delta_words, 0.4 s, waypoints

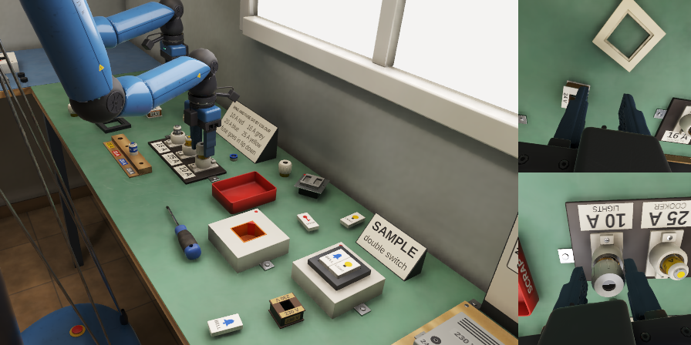R -122 567 1093, 0 100 0, -66 0 75, 45. L -247 513 1442, 0 100 0, 53 0 -85, 38. Base. Camera 635, 2 50 86, 100 -4 0

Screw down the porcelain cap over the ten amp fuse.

R right 0 ccw 6 close 45 L right 0 B500500500
